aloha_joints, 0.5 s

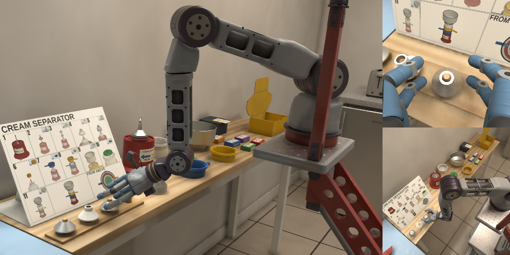R joints -47 68 117 24 -60 93, 635 382 61, 76 30 -57, 37 -93 -1, 67, tips 18 -42 147, 18 41 147, -18 41 147, -18 -41 146. Torso joints 582. Base. Camera -212 1382 624, 49 -84 -25, -85 -52 8
[-0.827, 1.193, 2.036, 0.425, -1.044, 1.621, 0.53, 0.018, -0.042, 0.147, 0.018, 0.041, 0.147, -0.018, 0.041, 0.147, -0.018, -0.041, 0.146, 0.582, 0.000, 0.000, 0.000]

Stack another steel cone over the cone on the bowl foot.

[-0.819, 1.235, 1.995, 0.416, -1.044, 1.622, 0.49, 0.018, -0.038, 0.147, 0.018, 0.038, 0.147, -0.018, 0.038, 0.147, -0.018, -0.038, 0.146, 0.582, 0.000, 0.000, 0.000]
